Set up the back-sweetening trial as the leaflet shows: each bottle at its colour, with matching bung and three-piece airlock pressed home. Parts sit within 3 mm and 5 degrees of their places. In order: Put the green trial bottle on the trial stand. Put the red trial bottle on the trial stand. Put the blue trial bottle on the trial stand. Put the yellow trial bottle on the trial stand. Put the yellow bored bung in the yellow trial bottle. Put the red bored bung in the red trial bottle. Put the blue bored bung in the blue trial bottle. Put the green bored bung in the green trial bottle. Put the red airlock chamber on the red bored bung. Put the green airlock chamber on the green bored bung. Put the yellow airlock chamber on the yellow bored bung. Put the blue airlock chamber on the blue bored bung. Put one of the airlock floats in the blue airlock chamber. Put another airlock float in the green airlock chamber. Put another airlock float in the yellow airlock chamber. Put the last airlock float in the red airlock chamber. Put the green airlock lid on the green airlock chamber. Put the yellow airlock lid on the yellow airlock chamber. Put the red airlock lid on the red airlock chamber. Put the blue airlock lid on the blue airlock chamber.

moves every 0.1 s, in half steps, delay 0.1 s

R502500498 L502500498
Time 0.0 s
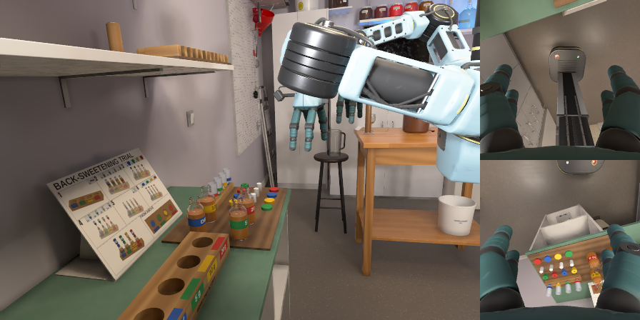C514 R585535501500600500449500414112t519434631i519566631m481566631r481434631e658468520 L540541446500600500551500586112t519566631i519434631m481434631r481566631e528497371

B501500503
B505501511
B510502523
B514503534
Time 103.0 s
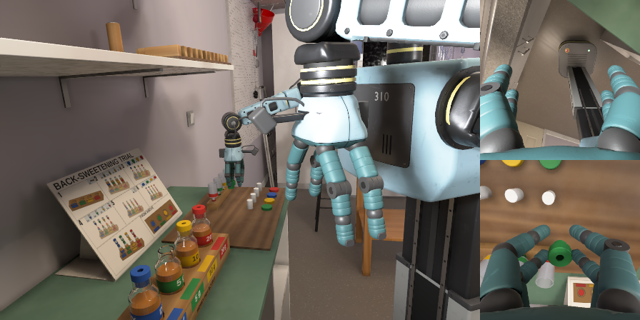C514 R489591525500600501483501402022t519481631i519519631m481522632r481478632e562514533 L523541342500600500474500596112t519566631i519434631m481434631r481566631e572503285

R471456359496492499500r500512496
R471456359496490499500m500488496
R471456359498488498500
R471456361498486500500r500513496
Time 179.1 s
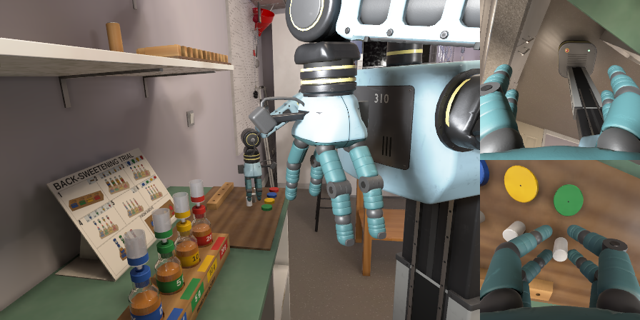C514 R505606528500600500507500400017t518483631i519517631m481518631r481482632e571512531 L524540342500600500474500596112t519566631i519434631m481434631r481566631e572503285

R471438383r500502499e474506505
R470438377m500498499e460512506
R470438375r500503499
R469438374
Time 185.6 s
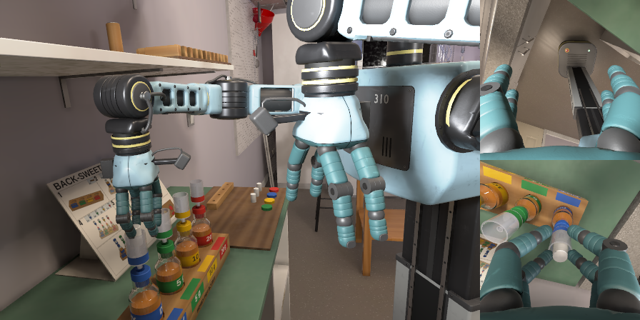C514 R454560379499600504507504400017t518483631i519517631m481517631r481483631e493513443 L524541341500600500474500596112t519566631i519434631m481434631r481566631e573502285

Rm500517500r500482499
Ri500509500r500488500
R504498501m500506500r500495500
Rr500499501
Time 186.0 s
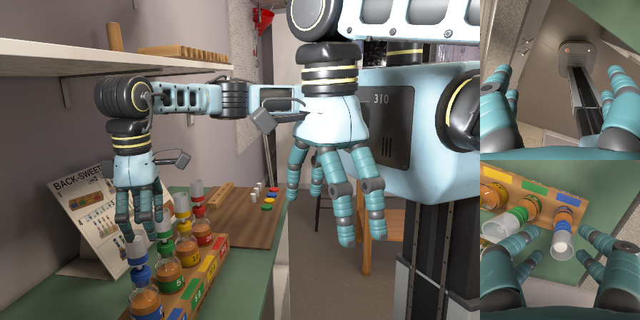C514 R454560379499600504507504400047t518468631i519531631m481531631r481467630e493513443 L524541341500600500474500596112t519566631i519434631m481434631r481566631e573502285

hold
Rr500501500
hold
hold
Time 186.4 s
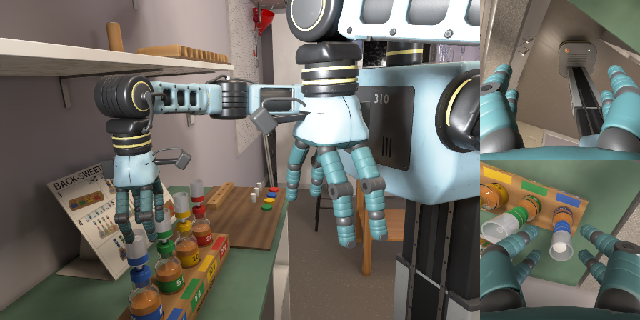C514 R454560379499600504507504400049t518467631i519533631m481533631r481467631e493513443 L524541341500600500474500596112t519566631i519434631m481434631r481566631e573502285

R501496504t500490500i500510500m500509501r500491500
R503492504t500480500i500520500m500520501r500480500
R506492497498496500500
R508494488498490500500
R509496482498486500500m500505499
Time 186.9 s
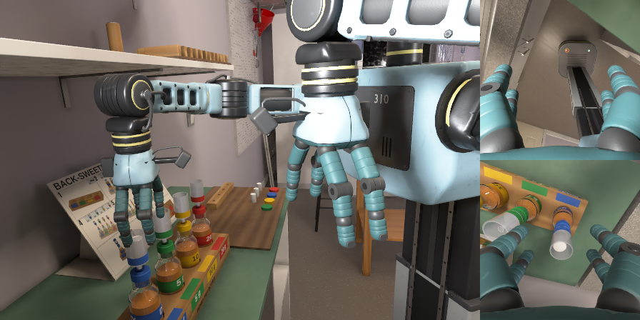C514 R454560378499600504507504400081t518451632i519548631m481548632r481452631e493512443 L524541341500600500474500596112t519566631i519434631m481434631r481566631e573502285

R510498480498486500500
R510498480498486498500t500499500
R510498480498484498500i500501500
R508498480498484498500
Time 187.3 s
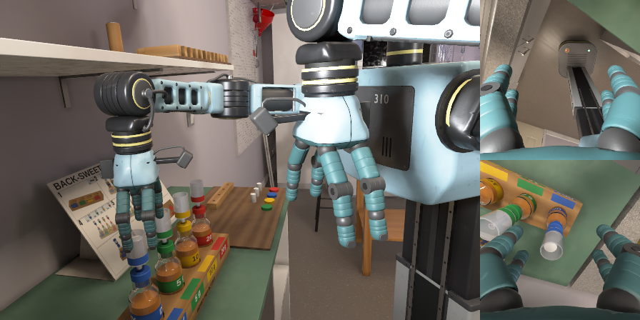C514 R455559375499600503515503401089t518447631i519552631m481553631r481448631e494512440 L524541341500600500474500596112t519566631i519434631m481434631r481566631e573502285

R510498478498484500500
R510498480496486501500
R512498479496486501500
R510500480496484499500
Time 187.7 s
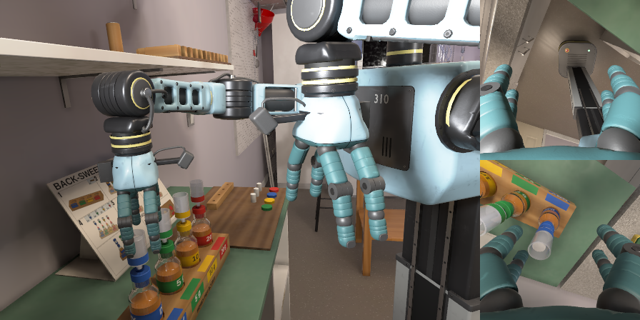C514 R456559371499600502524502403090t518447631i519553631m481553631r481447631e495512436 L524541341500600500474500596112t519566631i519434631m481434631r481566631e573502286

R510502480498484498500
R508512488
R506522497
R503524504
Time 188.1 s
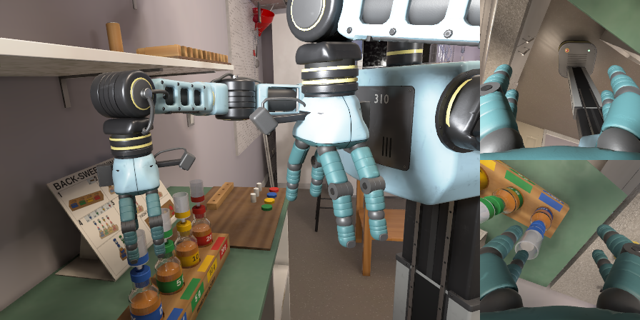C514 R458560367500600500532500405090t518447631i519553631m481553631r481447631e497512433 L524541341500600500474500596112t519566631i519434631m481434631r481566631e573502286

R501520506
R503512506
R503506504
hold
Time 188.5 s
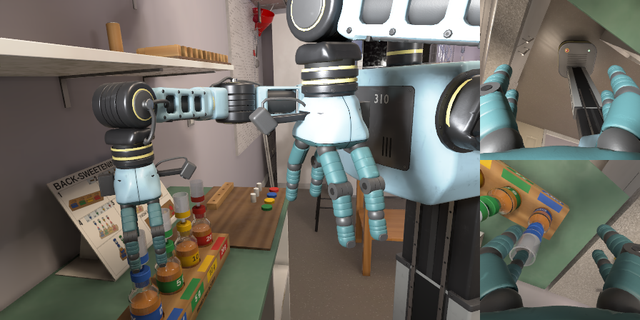C514 R458563367500600500532500405090t518447631i519553631m481553631r481447631e496514434 L524541341500600500474500596112t519566631i519434631m481434631r481566631e573502286

R502502500
R502502500
R502500498
hold
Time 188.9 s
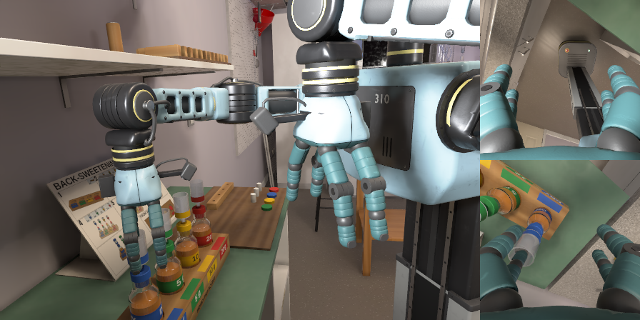C514 R458563367500600500532500405090t518447631i519553631m481553631r481446631e497514433 L524541341500600500474500596112t519566631i519434631m481434631r481566631e573502286

Rr500502501
R502496502
R503492504r500503501
R503492504
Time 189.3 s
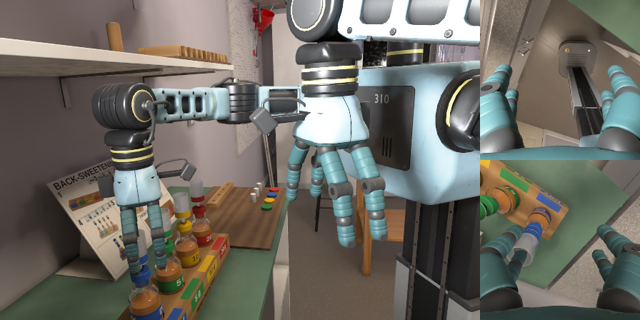C514 R458563366500600500532500405090t518447631i519553631m481553631r481445631e497514432 L524541341500600500474500596112t519566631i519434631m481434631r481566631e573502286

Rr500501500
hold
hold
Rr500499500
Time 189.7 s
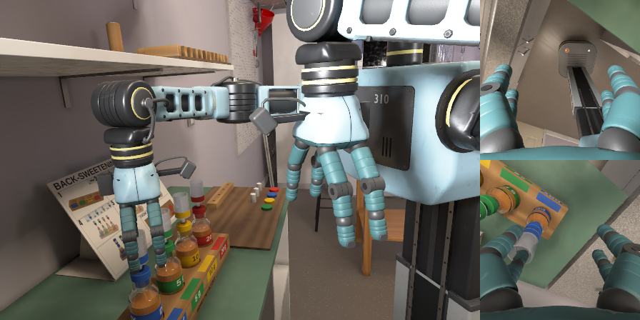C514 R458563366500600500532500405090t518447631i519553631m481553631r481448631e497514432 L524541341500600500474500596112t519566631i519434631m481434631r481566631e573502286

hold
R503490504
R503478504
R508470519
R519470545
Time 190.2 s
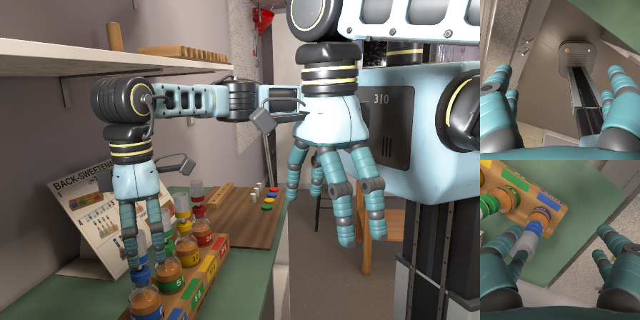C514 R458561366500600500532500405090t518447631i519553631m481553631r481447631e497513432 L524541341500600500474500596112t519566631i519434631m481434631r481566631e573502286

R531476577t500511500i500488500m500488500r500511500
R543484606
R551494625t500511500i500489500m500488500r500511500
R554500634t500511500i500489500m500488500r500511500
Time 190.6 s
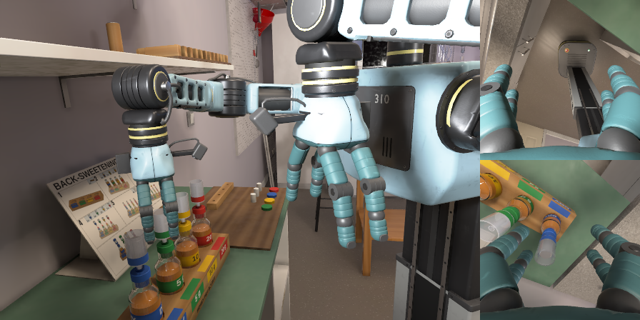C514 R462557378499600499532500405071t518456631i519544631m481544631r481455631e492512446 L524541341500600500474500596112t519566631i519434631m481434631r481566631e573502286

R557502636502502498500t500511500i500488500m500488500r500511500
R559504635t500512500i500488500m500488500r500511500
R559506635502502498500t500511500i500488500m500489500r500512500
R557510638502502498500t500506500i500495500m500495500r500507500
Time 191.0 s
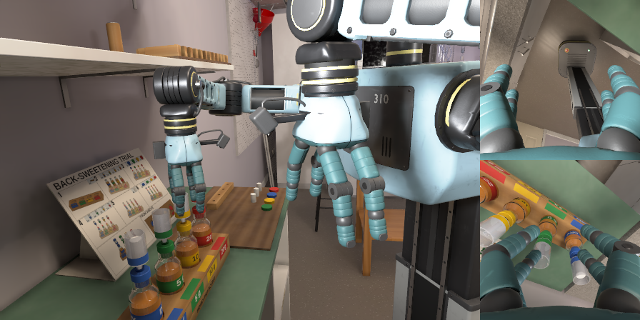C514 R471557399498600499532500405045t518470631i519531631m481530631r481467632e490513471 L524541341500600500474500596112t519566631i519434631m481434631r481566631e573502285

R557510638502504498500t500504500i500495500m500495500r500506500
R555512638t500504499i500495499m500496499r500505499
R555514636503508495500t500509498i500487497m500488497r500512497
R552520634503510495500t500501500i500499500m500499500r500502500
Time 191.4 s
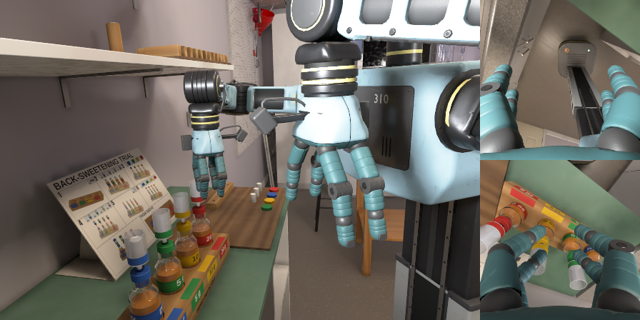C514 R480559421498600499530499405031t518477631i519524631m481524631r481475631e496516493 L524541341500600500474500596112t519566631i519434631m481434631r481566631e573502285

R548528633502514498500
R542538632502516498500t500496501
R538546633502516498500
R534550632502516498500r500499500
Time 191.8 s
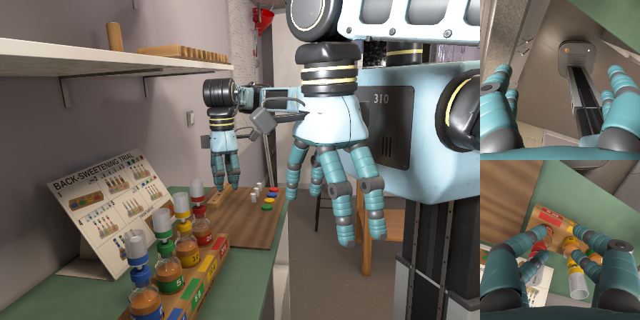C514 R487564443499600499522499403031t518477631i519523631m481523631r481477631e510518513 L524541342500600500474500596112t519566631i519434631m481434631r481566631e573502285

R532550632502514498500
R532550632502512500500
R532550632502510500500
R533548630502508500500e638490539
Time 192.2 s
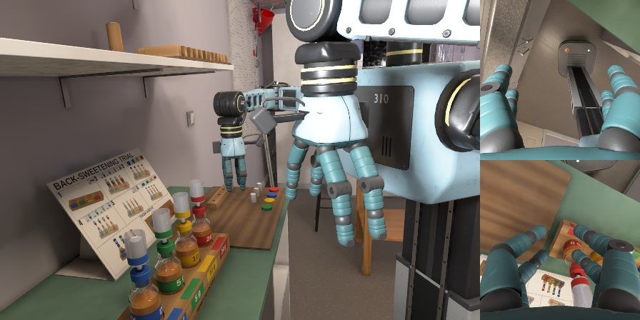C514 R492573464499600498515499401032t518476631i519524631m481524631r481476631e531518528 L524541342500600500474500596112t519566631i519434631m481434631r481566631e573502285

R533548630502506500500
R531548630502506500500
R531548630502506500500
R531548630502506500500e601488495
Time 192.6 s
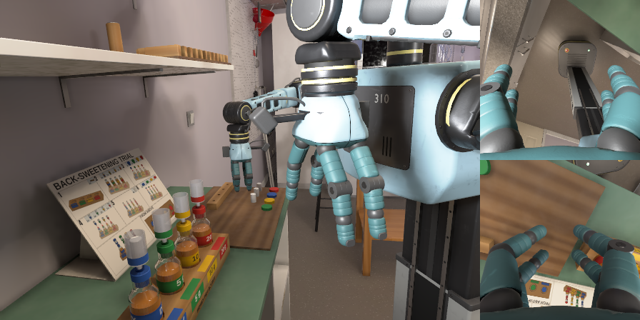C514 R497581486500600499511499401032t518476631i519524631m481524631r481476631e554516533 L524541342500600500474500596112t519566631i519434631m481434631r481566631e573502285

R531548630
R531548630502504502500
R531548630502504502500
R534550632e549490489
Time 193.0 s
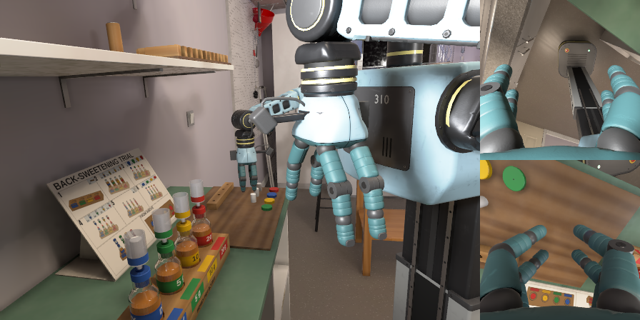C514 R501589507500600499509499400032t518476631i519524631m481524631r481476631e570514532 L524541342500600500474500596112t519566631i519434631m481434631r481566631e573502286

R532550632e535500491
R531550630502502500500
R530550625
R529546617
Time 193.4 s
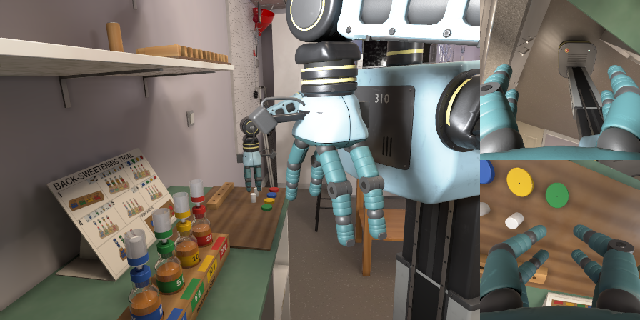C514 R506598529500600498507498400032t518476631i519524631m481524631r481476631e577513530 L524541342500600500474500596112t519566631i519434631m481434631r481566631e573502286

R524542603e494512503
R521534586e494514503 Le496504501
R514524562
R509514535
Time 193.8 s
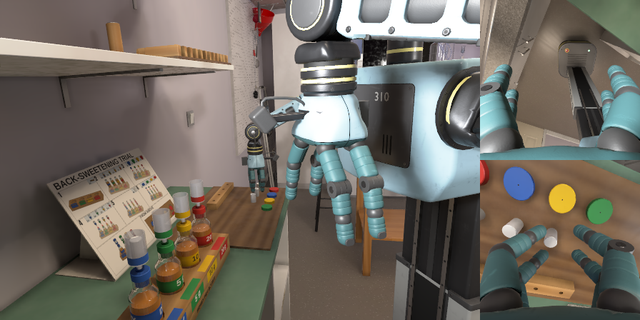C514 R510605545500600498507498400032t518476631i519524631m481524631r481476631e577514530 L524541342500600500474500596112t519566631i519434631m481434631r481566631e573502285

hold
hold
hold
hold
hold
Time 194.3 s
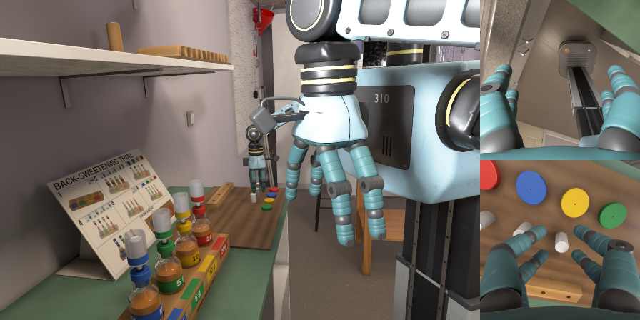C514 R511606548500600499507499400032t518476631i519524631m481524631r481476631e576515530 L524541342500600500474500596112t519566631i519434631m481434631r481566631e572503285

hold
R501498496
R501498494
hold
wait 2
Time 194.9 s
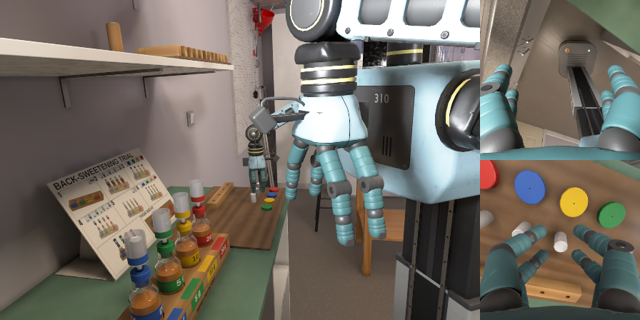C514 R510606548500600499507499400032t518476631i519524631m481524631r481476631e576515530 L524541342500600500474500596112t519566631i519434631m481434631r481566631e572503285

R500514498
R500528498502500500500
R500532498
R502528500t500506500i500495500m500495500r500505500
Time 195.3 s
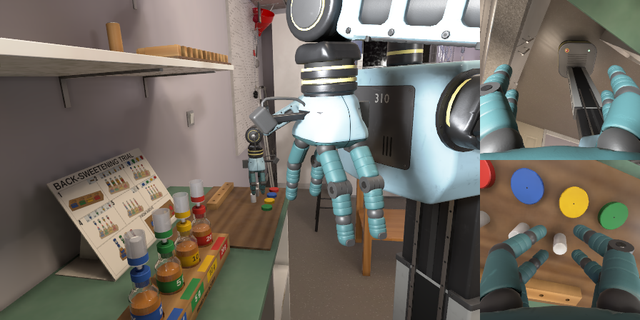C514 R510608548500600500507500400032t518476631i519524631m481524631r481476631e575515531 L524541342500600500474500596112t519566631i519434631m481434631r481566631e572503285

R502518500
R502510500t500506500i500495500m500495500r500505500
Rt500503499i500495499m500496499r500505499
Rt500510496i500484494m500485494r500516494
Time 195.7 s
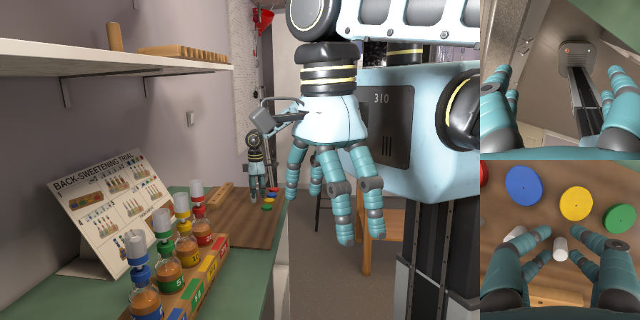C514 R510612548500600500507500400021t518482631i519519631m481519631r481481631e573516531 L523541342500600500474500596112t519566631i519434631m481434631r481566631e572503285

Rt500504499i500495499m500495499r500505499
Rt500507498i500490496m500488496r500512496
Rt500495502i500506503m500500501r500499501
Rm500500501
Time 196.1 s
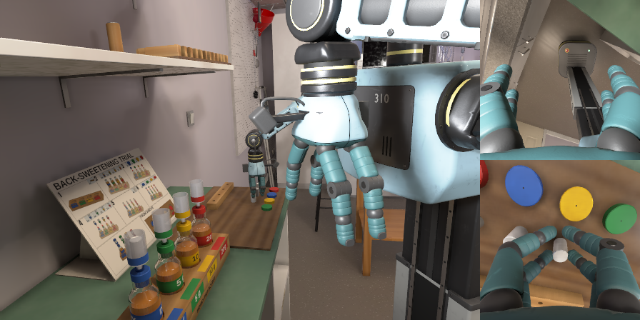C514 R510612548500600500507500400003t518490629i519509628m481517630r481484631e573516531 L524541342500600500474500596112t519566631i519434631m481434631r481566631e572503285

hold
Ri500504501
R504492499
R504482499r500501500
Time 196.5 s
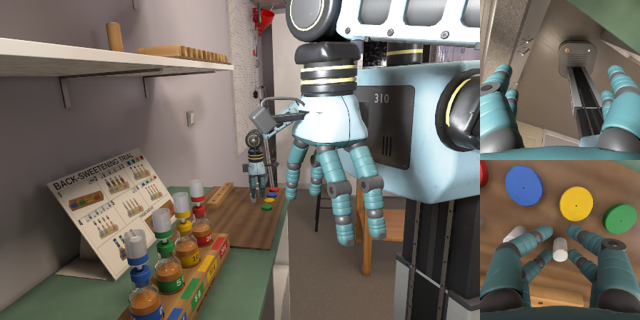C514 R510612548500600500507500400016t518484631i519516631m481518631r481482631e573516531 L524541342500600500474500596112t519566631i519434631m481434631r481566631e572503285

R497466486m500498500
R489450463e515490495
R480436437e515488495
R471428412r500502499e509490496
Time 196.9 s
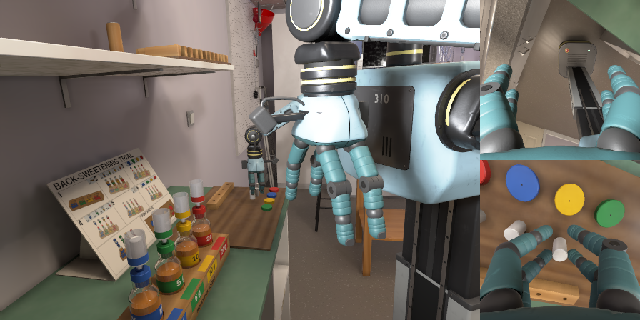C514 R509606545500600500507500400017t518484631i519517631m481517632r481482632e574515531 L524541342500600500474500596112t519566631i519434631m481434631r481566631e572503285

R463422393m500498499e500492500
R461422383e488496502
R460422379r500502499e479500506
R460422377
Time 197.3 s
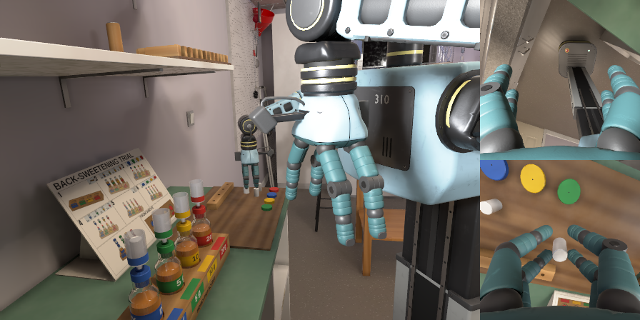C514 R503594528500600501507501400017t518484631i519517631m481517631r481482631e575513530 L524541342500600500474500596112t519566631i519434631m481434631r481566631e572503286

R458420376498500500500m500498499r500503499
R460422377
R460422377
R460420377
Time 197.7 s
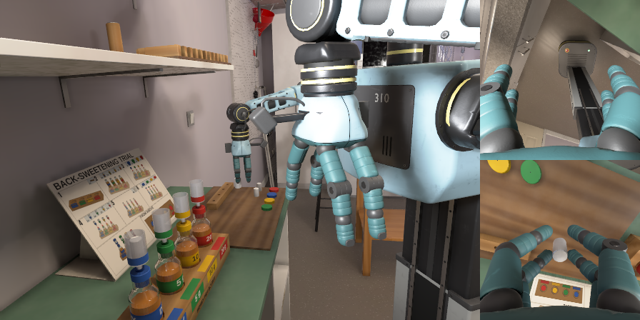C514 R496581509500600501507501400017t518484631i519517631m481517631r481483631e569513532 L524541342500600500474500596112t519566631i519434631m481434631r481566631e572502285

R460420375
R460422375
R460424375m500497499r500503500
R461426373
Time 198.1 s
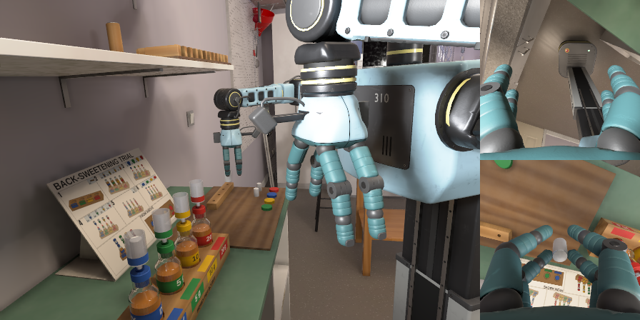C514 R489569489500600501507501400017t518484631i519517631m481517631r481483631e554515533 L524541342500600500474500596112t519566631i519434631m481434631r481566631e572502285

R461430371
R458436370
R458444366r500504499
R457450362e364494418 Le500500500
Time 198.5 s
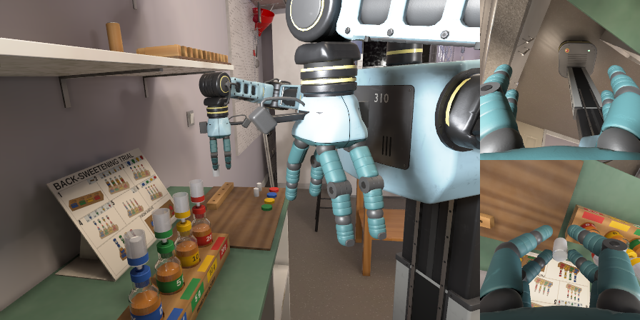C514 R481558468500600501507501400017t518484631i519517631m481517631r481483632e532517528 L524541342500600500474500596112t519566631i519434631m481434631r481566631e572502285

R457458360
R457462360
R457470360
R456476358r500504498
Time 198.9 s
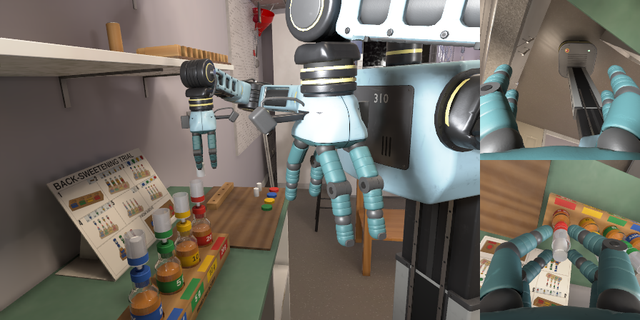C514 R474551446501600501507501400017t518484631i519517631m481517631r481483632e510516513 L523541342500600500474500596112t519566631i519434631m481434631r481566631e572502285

R456484356e424474378
R456494356e437466374
R457504362e449474373
R461514371
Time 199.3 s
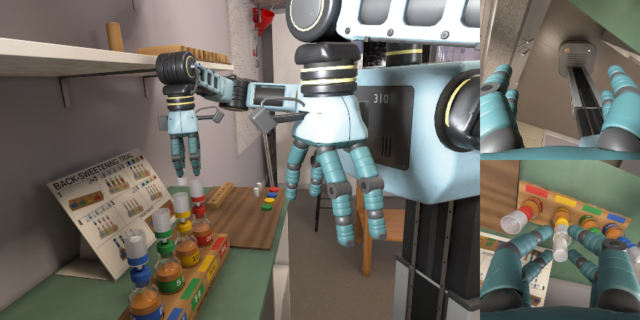C514 R466549423501600501507501400017t518484631i519517631m481517631r481483631e496512493 L523541341500600500474500596112t519566631i519434631m481434631r481566631e572502285

R466520386r500503499
R472520408m500496499
R481516434m500496500
R491510463
